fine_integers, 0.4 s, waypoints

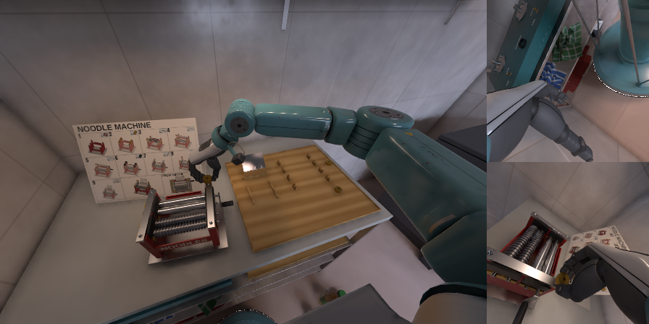R 495 -16 984, 0 0 -100, 36 93 0, 20, tips 15 28 124, 24 64 126, 6 62 125. L 25 336 610, -38 27 -89, -88 21 43, 96, tips 15 12 123, 21 -106 124, 4 -106 125. Base. Head -17 43. Camera 150 -25 1360, 69 -22 -69, -30 -95 0
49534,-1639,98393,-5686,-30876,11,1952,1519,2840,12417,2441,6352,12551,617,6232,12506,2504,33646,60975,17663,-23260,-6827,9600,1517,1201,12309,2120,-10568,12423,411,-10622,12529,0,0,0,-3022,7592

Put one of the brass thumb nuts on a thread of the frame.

49576,-1605,97587,-5693,-30883,10,450,1674,3852,12187,2321,5676,12366,605,5952,12353,2519,33635,60986,17663,-23259,-6828,9600,1514,1195,12310,2120,-10564,12425,412,-10618,12530,5,-1,0,-3016,7590
